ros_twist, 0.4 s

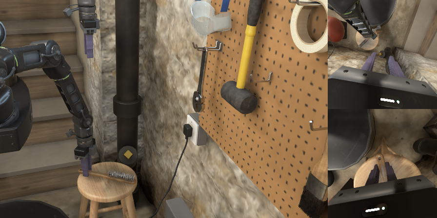R 373 107 471, 2 -2 -100, 58 81 -1, 21. L 425 223 975, -1 -1 -100, 1 100 -1, 42. Camera 175 -1228 1460, 34 83 -45, 93 -36 5

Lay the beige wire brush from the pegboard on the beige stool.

right_twist: {linear: {x: 0.000, y: 0.000, z: 0.000}, angular: {x: 0.00, y: 0.01, z: 0.00}}
right_gripper: {position: 0.045}
left_twist: {linear: {x: 0.000, y: 0.000, z: 0.000}, angular: {x: 0.00, y: 0.00, z: 0.00}}
left_gripper: {position: 0.042}
